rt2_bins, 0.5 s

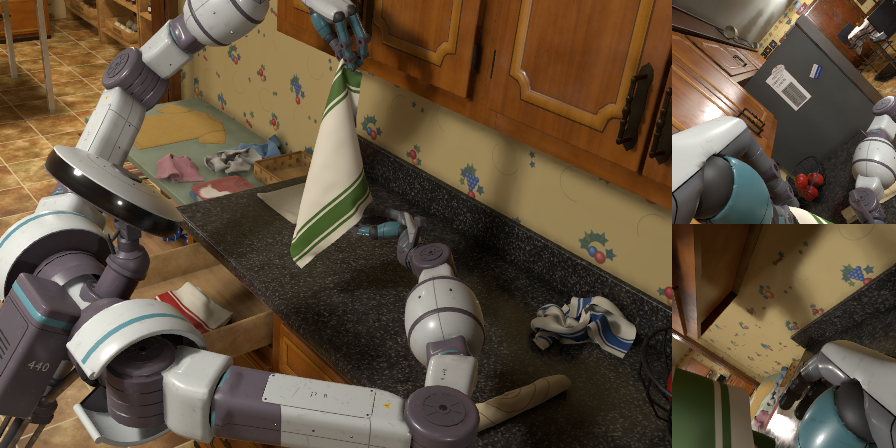R 721 7 1127, -44 89 -9, 90 44 -7, 66, tips 21 15 154, 30 101 155, 5 101 155. L 690 41 1490, 25 -36 -90, 0 93 -37, 0, tips 21 -49 154, 29 -64 155, 5 -60 154. Base. Camera -305 -1171 1957, 55 68 -47, 79 -60 6

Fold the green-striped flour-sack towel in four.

0 114 138 128 128 128 116 114 128 128 128 128 128 128 128 128 128 128 128 128 128 128 128 255 128 128 128 128 128 128 128 128 128 128 128 128
